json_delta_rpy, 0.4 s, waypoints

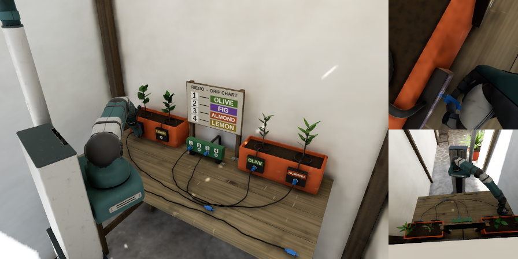R 496 660 52, 12 83 -54, 21 -55 -80, 3, tips 17 33 107, 18 58 108, 7 45 63. Base. Camera -192 -739 847, 58 67 -46, 75 -66 -1

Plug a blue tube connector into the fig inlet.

{"arm": {"position": {"x": 10.2, "y": 1.3, "z": 2.0}, "rotation": {"roll": -0.2, "pitch": -0.4, "yaw": 0.5}, "grip": 0.00, "thumb": {"thumb_x": 4.9, "thumb_y": 21.1, "thumb_z": -13.2}, "index": {"index_x": 5.6, "index_y": -20.8, "index_z": -15.0}, "middle": {"middle_x": 0.0, "middle_y": 0.0, "middle_z": 0.1}}, "base": {"forward": -0.1, "left": 0.0, "turn_left": 0.0}}
